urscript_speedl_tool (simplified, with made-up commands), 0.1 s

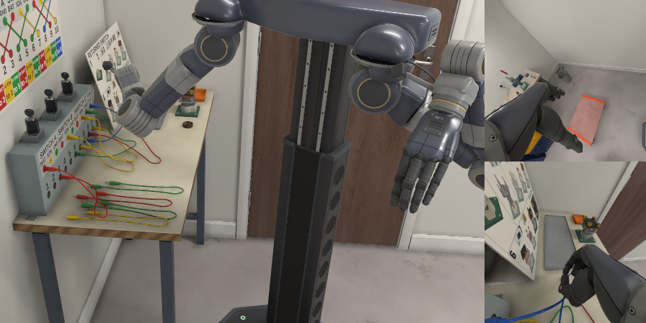R -365 784 1690, -36 91 19, 50 1 87, 0, tips 17 38 107, 19 51 108, 6 43 74, -10 40 66, -21 39 59. L 320 479 766, 0 100 0, 58 0 81, 96, tips 15 12 123, 21 -106 124, 4 -106 125, -13 -107 122, -28 -104 102. Base. Camera 885, 2 50 87, 100 -5 0

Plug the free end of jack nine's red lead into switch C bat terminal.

right: speedl(in_tool([-0.078, 0.037, 0.146, -0.25, -0.07, 0.61]), a=5)
right: rq_move(254)
right: set_thumb([0.000, 0.014, 0.001])
right: set_index([0.000, 0.000, 0.000])
right: set_middle([0.000, 0.000, 0.000])
right: set_ring([0.000, 0.000, 0.000])
right: set_little([0.000, 0.000, 0.000])
left: speedl(in_tool([0.002, 0.003, -0.001, 0.00, 0.00, 0.00]), a=5)
left: rq_move(0)
left: set_thumb([0.000, 0.000, 0.000])
left: set_index([0.000, 0.000, 0.000])
left: set_middle([0.000, 0.000, 0.000])
left: set_ring([0.000, 0.000, 0.000])
left: set_little([0.000, 0.000, 0.000])
set_base([0.000, 0.000, 0.00])
